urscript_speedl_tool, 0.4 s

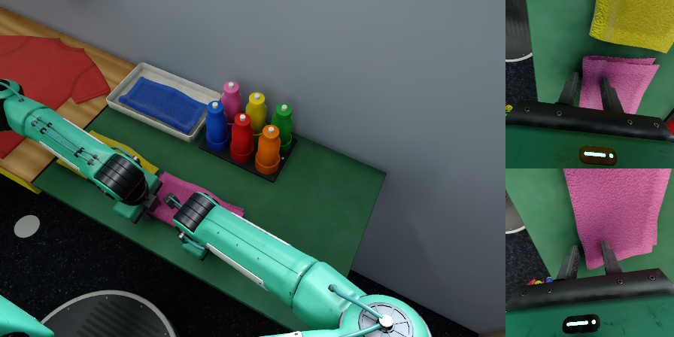R -70 820 286, 5 99 12, 47 -12 87, 35. L -226 819 368, 7 99 12, 46 -14 88, 36. Base. Camera 841, 3 86 51, 100 -4 0

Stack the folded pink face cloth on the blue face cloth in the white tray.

speedl(in_tool([0.000, -0.002, 0.011, 0.00, 0.00, 0.00]), a=5) # right
rq_move(173) # right
speedl(in_tool([0.000, 0.000, 0.013, 0.00, 0.00, 0.00]), a=5) # left
rq_move(172) # left
set_base([0.000, 0.000, 0.000])
